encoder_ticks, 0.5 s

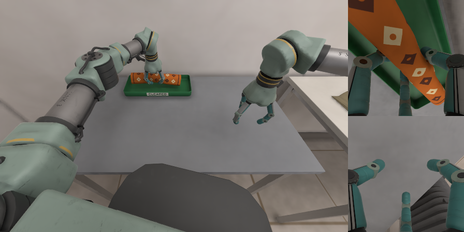R joints 104 35 -101 102 -111 103 19, 498 -162 130, 0 0 -100, -97 -25 0, 80, tips 0 -48 147, 42 24 147, -41 24 147. L joints 89 21 -91 37 -123 92 4, 725 282 63, 22 5 -97, 94 25 22, 43, tips 0 36 147, 22 -16 146, -21 -15 147. Torso joints 288. Camera 103 19 520, 64 16 -76, 24 -97 0
3237,2443,899,3204,781,3217,2262,80,0,-48,147,42,24,147,-41,24,147,3058,2284,1017,2465,644,3091,2094,43,0,36,147,22,-16,146,-21,-15,147,288

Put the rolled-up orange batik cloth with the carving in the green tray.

3237,2444,900,3204,781,3217,2262,80,0,-48,147,42,24,147,-41,24,147,3022,2307,1016,2531,629,3053,2159,28,0,32,146,22,-13,146,-20,-11,146,288
